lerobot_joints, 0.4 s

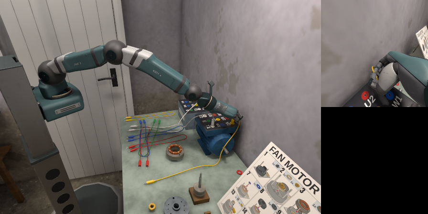R joints 52 68 56 -1 59, 606 -638 191, 72 -8 -69, -9 -100 3, 0, tips 18 37 105, 20 49 106, 6 44 67. Torso joints 754. Base. Camera -112 -967 657, 56 67 -49, 75 -66 -3
{"j1.pos": 51.9, "j2.pos": 67.5, "j3.pos": 55.7, "j4.pos": -1.0, "j5.pos": 59.0, "grip.pos": 0, "thumb_x.pos": 18.5, "thumb_y.pos": 37.4, "thumb_z.pos": 105.2, "index_x.pos": 19.7, "index_y.pos": 48.8, "index_z.pos": 106.4, "middle_x.pos": 6.4, "middle_y.pos": 43.9, "middle_z.pos": 67.5, "t1.pos": 753.9, "forward.pos": 0.0, "left.pos": 0.0, "turn_left.pos": 0.0}

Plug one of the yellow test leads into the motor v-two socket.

{"j1.pos": 51.9, "j2.pos": 67.9, "j3.pos": 55.1, "j4.pos": -0.8, "j5.pos": 59.1, "grip.pos": 0, "thumb_x.pos": 17.5, "thumb_y.pos": 40.3, "thumb_z.pos": 104.2, "index_x.pos": 19.9, "index_y.pos": 45.9, "index_z.pos": 105.4, "middle_x.pos": 6.4, "middle_y.pos": 43.8, "middle_z.pos": 70.5, "t1.pos": 754.2, "forward.pos": 0.0, "left.pos": 0.0, "turn_left.pos": 0.0}
